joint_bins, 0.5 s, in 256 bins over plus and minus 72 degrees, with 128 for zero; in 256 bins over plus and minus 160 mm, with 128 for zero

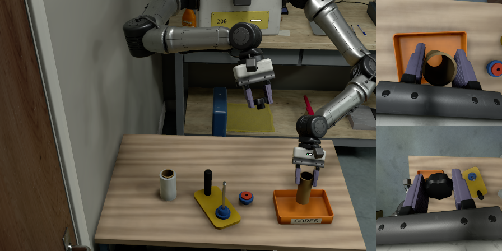R joints 89 20 -78 86 -116 77 -117, 654 -23 1335, 53 20 -82, 10 -98 -17, 38. L joints 50 35 -76 91 -151 54 53, 602 160 997, 59 -14 -80, -23 -97 0, 41. Torso joints 550. Base. Camera 1683 -249 2004, -81 3 -58, 4 100 -1

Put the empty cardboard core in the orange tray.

128 128 128 128 128 128 128 85 123 124 128 117 123 120 128 104 128 128 128 128
